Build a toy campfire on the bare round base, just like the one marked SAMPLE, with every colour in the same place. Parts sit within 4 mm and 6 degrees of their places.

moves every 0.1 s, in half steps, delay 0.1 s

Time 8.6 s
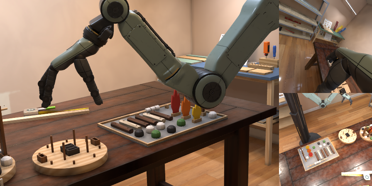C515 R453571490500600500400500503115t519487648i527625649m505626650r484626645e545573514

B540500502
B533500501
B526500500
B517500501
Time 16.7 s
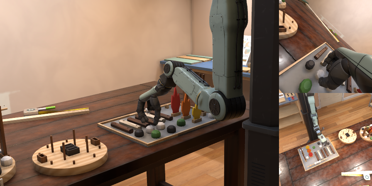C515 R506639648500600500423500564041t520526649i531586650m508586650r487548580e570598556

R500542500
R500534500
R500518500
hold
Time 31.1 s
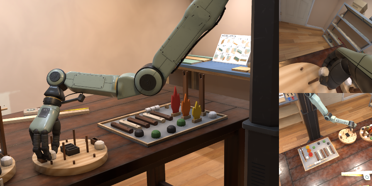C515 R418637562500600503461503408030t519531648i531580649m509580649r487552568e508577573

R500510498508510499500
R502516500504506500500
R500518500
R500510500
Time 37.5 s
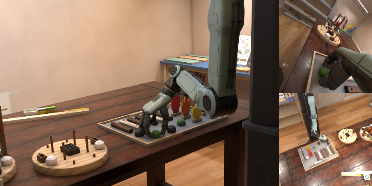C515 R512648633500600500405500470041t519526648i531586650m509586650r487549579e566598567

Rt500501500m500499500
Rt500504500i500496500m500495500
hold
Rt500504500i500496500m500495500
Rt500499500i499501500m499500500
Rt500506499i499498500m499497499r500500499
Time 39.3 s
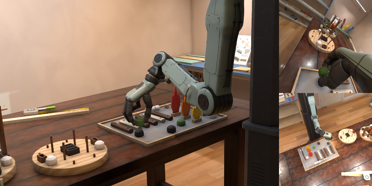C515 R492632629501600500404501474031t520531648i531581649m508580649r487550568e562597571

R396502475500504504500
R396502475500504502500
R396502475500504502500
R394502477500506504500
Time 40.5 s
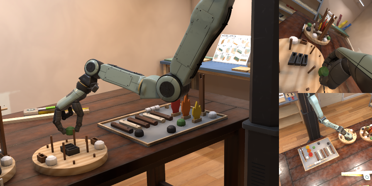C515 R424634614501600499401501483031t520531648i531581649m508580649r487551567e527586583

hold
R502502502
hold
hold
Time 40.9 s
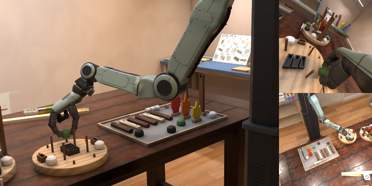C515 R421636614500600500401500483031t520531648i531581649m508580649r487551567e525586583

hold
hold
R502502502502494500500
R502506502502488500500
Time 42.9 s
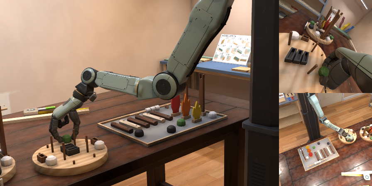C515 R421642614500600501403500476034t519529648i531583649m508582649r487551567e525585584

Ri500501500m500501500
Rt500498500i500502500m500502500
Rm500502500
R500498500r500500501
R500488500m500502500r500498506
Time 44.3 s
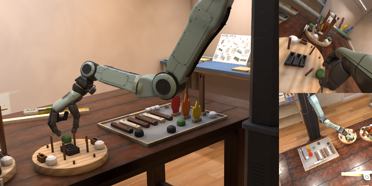C515 R421635614500600501403500476041t519526648i531586650m508586650r487548579e524585584

R537464550500486500500
R557484570498482500500t500503500m500497500
R564498580498482500500t500501500i499500500m500499500
R566506580500484498500t501506499i499498499m500497499r500500498
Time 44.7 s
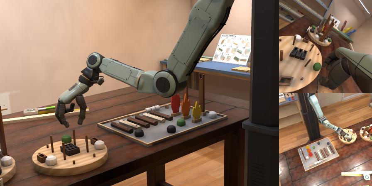C515 R429629624500600501406500467034t519529648i531582650m508582650r487548579e526584590

R566508580500486498500t500501500i500499500m500499500r500500501
R564508580500486498500t500501500m500499500r500500501
R564508580500486498500t500506499i500497500m500497499r500501498
R564508580500486500500t500497501i500502501m500501501r500500501
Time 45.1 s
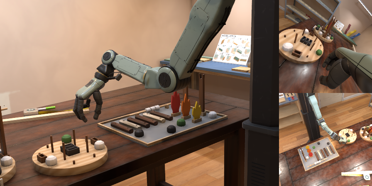C515 R444630642500600500410500456030t520532648i530581649m508581649r487548580e529582599

R564508580500486500500t500502500i500499500m500499500r500500499
R563510578500484498500t500496501i500501500m500502501r500500502
R561518576500482498500
R555530570502484498500m500502500r500500501
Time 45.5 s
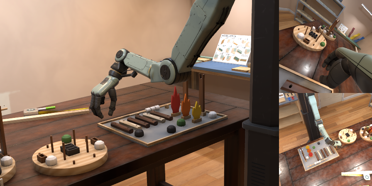C515 R459632659499600500416499446028t520533648i530580650m508580650r487549579e532577610

R539538547502488498500
R520540523500492500500
R507524508502496500500
R502506500
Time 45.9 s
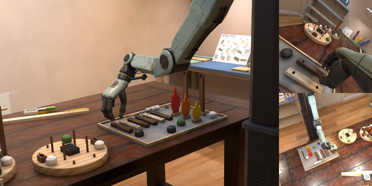C515 R468640670499600499422499437032t520531649i530581650m508582650r487549580e532569621

hold
hold
hold
hold
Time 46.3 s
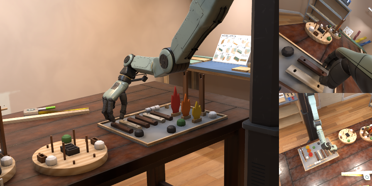C515 R468641670500600500422500437032t520531649i530581650m508582650r487549580e532570620

hold
R492514499
R486530497500498500500
R490532499
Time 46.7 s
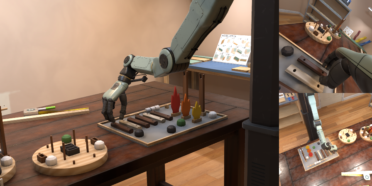C515 R467642670500600501422500437032t520531649i530581650m508582650r487549580e532569621

R498528500
R500516500
R502504500500500500500
hold
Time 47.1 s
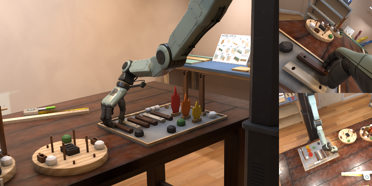C515 R466648670500600500423500436032t520531649i530581650m508581649r487549580e529566623

hold
Rt500502500m500499500
Rt500505500i500496500m500496500
hold
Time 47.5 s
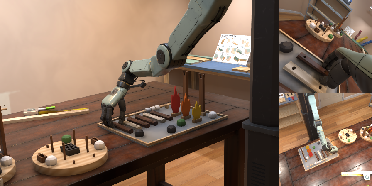C515 R466648670500600500423500436031t520531649i530581650m508581649r487549580e529566623

Rt500504500i500496500m500496500
Rt500504500i500496500m500496500
Rt500499500i500501500m500495500
Rt500504498i500499499m500498499r500500499
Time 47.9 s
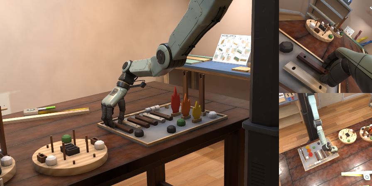C515 R466648670500600500423500436023t520535649i531577650m508577650r487549580e529566623

R500502500t501515495i499494498m499495497r500500497
Rt502524492i499490497m499492496r500500496
Rt502524493i499489497m499490496
R500498500t502522493r500500497
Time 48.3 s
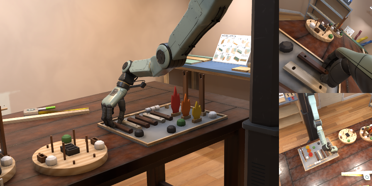C515 R466648670500600500423500436020t520538648i530576649m508576649r487549576e529565623

R500488500r500500497
R500476500500502500500m500489496r500500497
R498466494500508500500r500501497
R497458486500516500500r500501497
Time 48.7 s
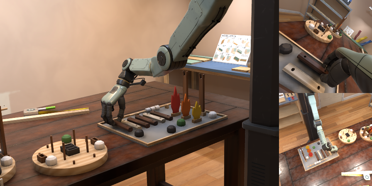C515 R466645670500600500422500438020t520538648i531576649m508576649r487549573e530567622

R497456482500520500500
R494460474500522500500r500501497
R491464462498524500500
R489468455498526500500
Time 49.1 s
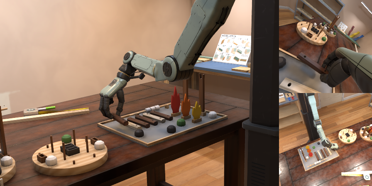C515 R465635665500600501413500451020t520538648i531576649m509576649r487550569e535576613

R489472451500530500500r500501499
R488478447500534500500
R486480437498536500500
R483482429498536500500
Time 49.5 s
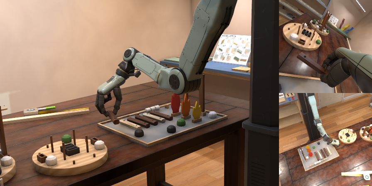C515 R462629654500600501404500473020t520538648i531576649m509576649r487551568e540585600

R481484421500534500500
R482486417500534500500
R482484415500536500500
R480484415500536500500
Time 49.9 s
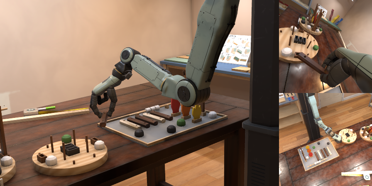C515 R458626636500600500400500501019t520538648i531576649m509576649r487551568e545592584

R480484417498536500500
R482484417498536500500
R482484417500534500500
R480484417500534502500
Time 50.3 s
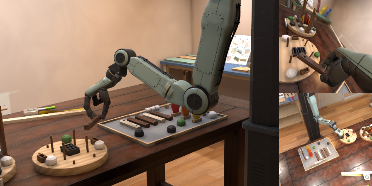C515 R454622617501600500404500529019t520538648i531576649m509576649r487551568e551596572

R480484417498534502500
R483486421498536500500
R483490433500536500500
R486496441500534500500
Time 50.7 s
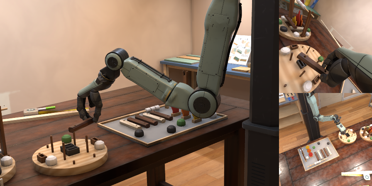C515 R449619600500600500416500554019t520538648i531576649m509576649r487551568e553597565

R486502441498532500500
R488512445498530500500
R491524459500526498500
R494530474500518498500
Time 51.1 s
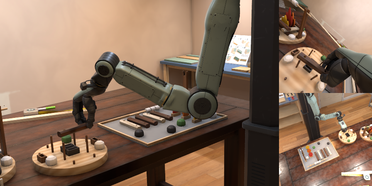C515 R446620587500600500432499573019t520538648i531576649m509576649r487551568e550596561

R497520490498508500500
Rt502521493i498488496m499489495
hold
R502498500500500500500
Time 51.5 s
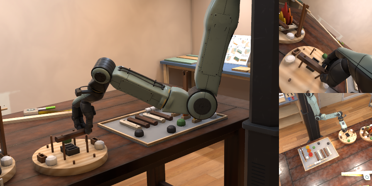C515 R446624585500600500436500577019t520538648i531576649m509576649r487551568e549596560

R500500500
Rr499498503
hold
Rr500498503
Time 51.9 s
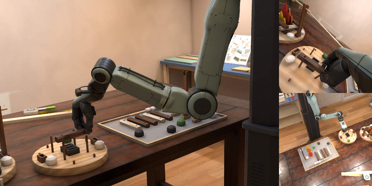C515 R446624585500600500436500577019t520538648i530576649m508576649r486550569e549596561

Rr500498503
hold
Rr500498502
hold
hold
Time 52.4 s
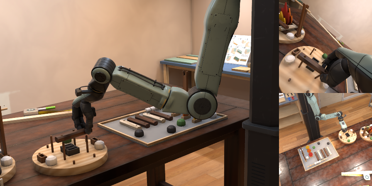C515 R446624585500600500436500577019t520538648i530576649m508576649r486547574e549596561

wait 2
R502506498502500504500
R504512496504500506500
R504514498
R502512500
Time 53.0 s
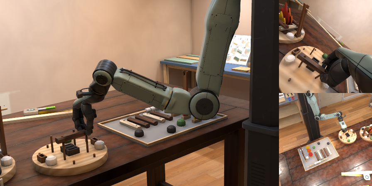C515 R446625585498600502436497577019t520538648i530576649m508576649r486547574e551597560

R500508500
R500504500
hold
hold
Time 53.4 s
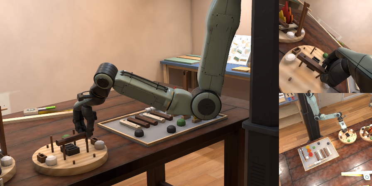C515 R446627585498600502436497577019t520538648i530576649m508576649r486547574e552597560

R500520500
R500544500
R500556500
R500554500
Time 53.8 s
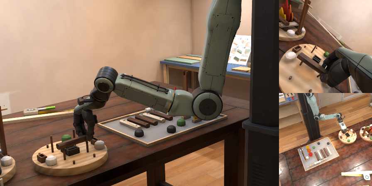C515 R446632585498600502436497577019t520538648i530576649m508576649r486547574e554597560

R500544500
R502530500
R502514500
R500504500
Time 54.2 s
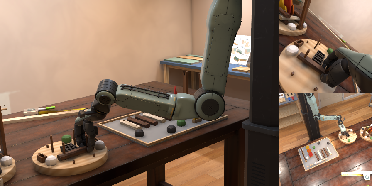C515 R446642585498600502436497577019t520538648i530576649m508576649r486547574e556597560

hold
hold
Rt502516495i499491497m499492497r500498501
Rt500505499i500497499m500497499r500499500
Rt500499500i500501500m500501500r500501500
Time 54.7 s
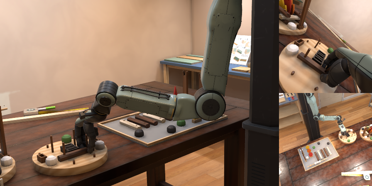C515 R446643585498600502436497577020t520537648i531576649m508576649r486546574e556597560

hold
Ri500501500m500501500r500501500
Rt500500499i500501500m500501500
Rt500498500i500502500m500502500
Ri500502500
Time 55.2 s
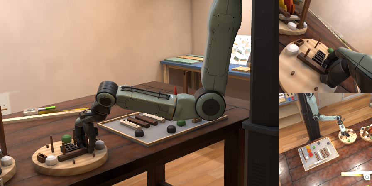C515 R446642585498600502436497577024t520535648i531578649m508578649r486547574e556597560

R500498500i500501500
R500492500t500498500m500501500r500500503
R500484500t500498500i500501500m500502500r500501504
R500476500r500501504
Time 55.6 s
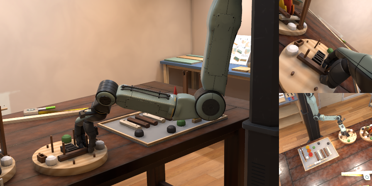C515 R446641585498600502436497577028t520533648i531580649m508580649r486547576e556597560

R502470504t500498500
R514458523t500499501r500501502
R525452544500502500500
R530466554500514500500
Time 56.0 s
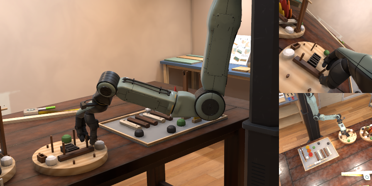C515 R448633588497600502436497577031t519531649i531581649m508581649r486548579e556597560

R530486554500526500500
R532498562500532500500
R537502572500536498500
R544504583500536498500
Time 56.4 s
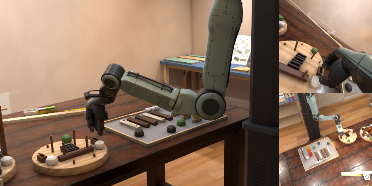C515 R456630602497600502453497588031t519531649i531581649m508582649r486549580e557598561

R548506591500534500500
R550506593500534500500
R550506591502536500500
R548506591502536498500
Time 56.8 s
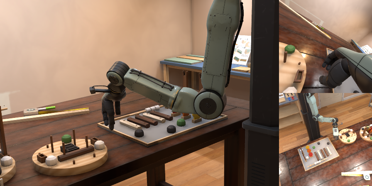C515 R467631621498600501478499598031t519531649i531581649m508582649r486549580e557597563

R548506591502534498500
R550506593502534500500
R551506595502536500500
R550506593502536498500
